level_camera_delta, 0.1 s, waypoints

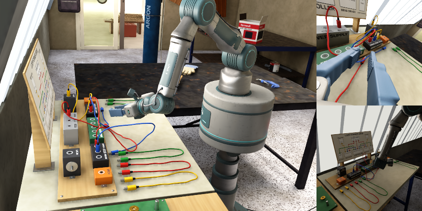R -141 552 1249, -75 38 54, 58 -3 82, 25. Base. Camera 655, 3 38 92, 100 -7 0

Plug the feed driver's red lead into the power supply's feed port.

R493523510497502498500 B501501500
